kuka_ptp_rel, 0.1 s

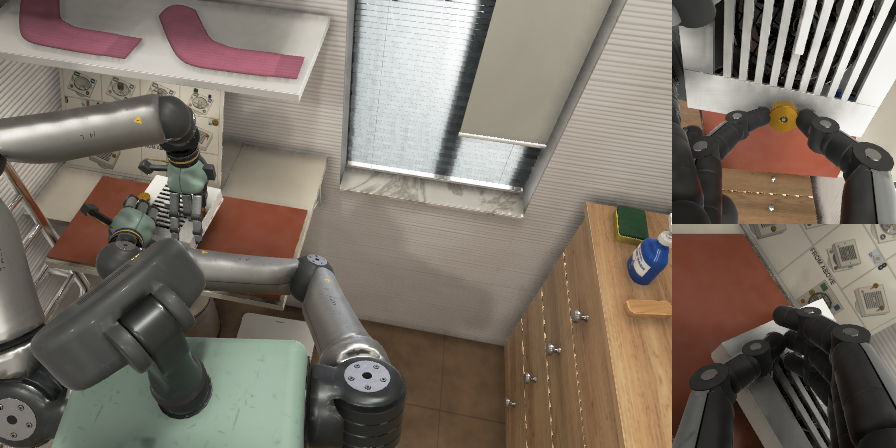R joints 64 -11 -75 106 5 -103 108, 503 237 126, 87 24 -43, 49 -59 64, 0, tips 0 -7 144, 23 1 146, 0 7 148, -23 6 148. L joints 143 16 -129 99 -62 46 -20, 521 108 122, 0 0 -100, 99 -12 0, 18, tips 0 19 144, 23 -86 142, 0 -17 146, -23 -78 145. Torso joints 565. Base. Camera -184 -181 944, 63 -1 -77, 2 -100 2

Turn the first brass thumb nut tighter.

L: PTP_REL {A1 -0.07, A2 0.02, A3 0.05, A4 -0.11, A5 -0.10, A6 0.06, A7 0.37}
L: GRIP(19.0)
L: SET_middle({middle_x 0.0, middle_y -1.3, middle_z -0.8})
